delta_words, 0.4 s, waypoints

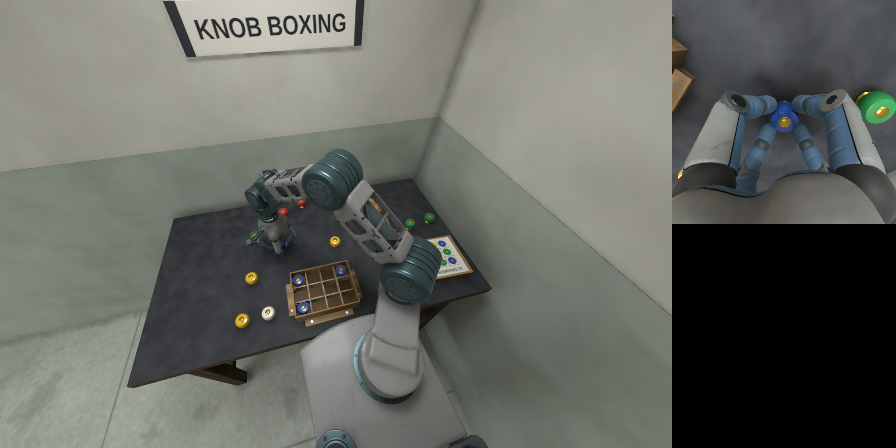R -215 704 482, 0 100 0, -24 -1 97, 35, tips 0 -26 160, 27 0 159, 0 29 160, -28 0 160. Base. Camera 741, 0 77 64, 100 0 0

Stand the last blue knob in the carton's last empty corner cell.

R right 1 up 6 near 1 tipaway 0 close 16t500514492i482500490m500479488r520500489 B500500500
